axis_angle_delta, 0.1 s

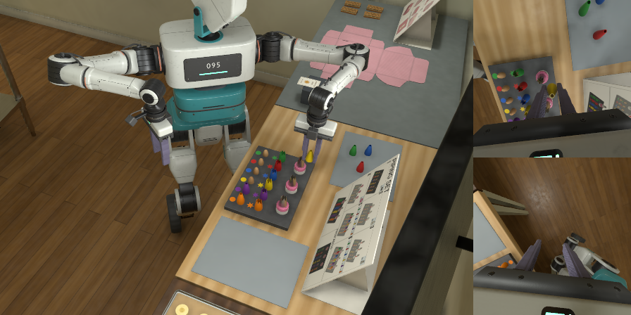R 381 -220 176, 0 0 -100, -94 -34 0, 57. L 440 284 120, 0 1 -100, 58 81 1, 27. Base. Camera 1446 -227 1223, -68 17 -71, 22 98 2

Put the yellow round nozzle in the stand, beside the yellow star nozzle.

right position: 0.0 0.0 0.0
left position: -0.4 -5.2 0.0; rotation: -1.00 -0.01 -0.08 0.4; gripper: 0.0
base: 0.0 0.0 0.0
